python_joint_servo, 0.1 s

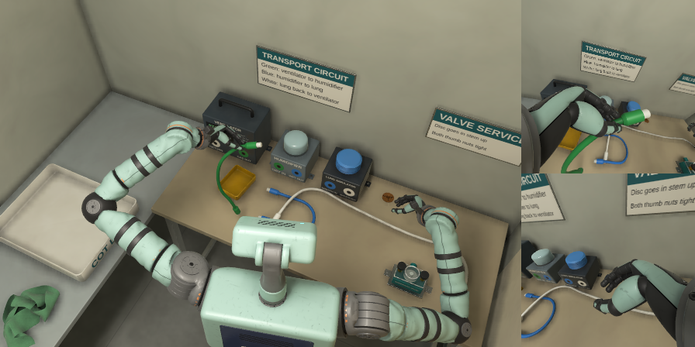R joints 14 56 15 117 100 -89 90, 460 -321 251, 15 74 -66, 93 -34 -17, 23, tips 13 22 104, 20 57 106, 5 57 105. L joints 83 91 -48 113 130 -60 93, 457 177 462, -4 -83 -56, -98 -8 17, 6, tips 13 -26 106, 21 -44 106, 6 -46 107. Torso joints 304. Base. Camera -456 -94 1569, 59 14 -80, 19 -98 -3
right.servo_j([0.240, 0.985, 0.265, 2.047, 1.739, -1.548, 1.575])
right.gripper.move(0.023)
right.move_thumb(0.013, 0.022, 0.104)
right.move_index(0.020, 0.057, 0.106)
right.move_middle(0.005, 0.057, 0.105)
left.servo_j([1.451, 1.585, -0.840, 1.975, 2.262, -1.055, 1.621])
left.gripper.move(0.006)
left.move_thumb(0.013, -0.026, 0.106)
left.move_index(0.021, -0.044, 0.106)
left.move_middle(0.006, -0.046, 0.107)
torso.move(0.304)
base.move(0.000, 0.000, 0.000)

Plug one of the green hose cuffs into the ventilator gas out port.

right.move_thumb(0.013, 0.022, 0.105)
left.gripper.move(0.000)
left.move_thumb(0.014, -0.039, 0.103)
left.move_index(0.019, -0.038, 0.104)
left.move_middle(0.005, -0.040, 0.103)
